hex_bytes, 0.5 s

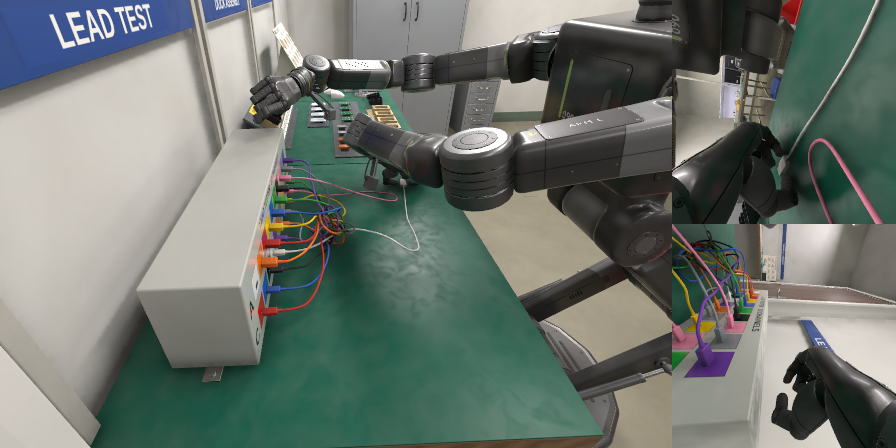R -190 247 766, -81 47 -34, 17 -38 -91, 6, tips 17 32 106, 18 62 108, 6 43 74, -10 40 66, -21 39 59. L 165 432 812, 4 82 57, -100 0 8, 14, tips 17 -26 106, 17 -67 107, 6 -44 74, -10 -40 66, -22 -39 60. Base. Camera 431, -1 56 83, 100 2 0

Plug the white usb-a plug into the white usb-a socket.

8008037FC800800800EFB8008008008008008008008008008008008008008008007FF805803800800800EBD80A7BB7F8806835804800800800800800800800800800800800800
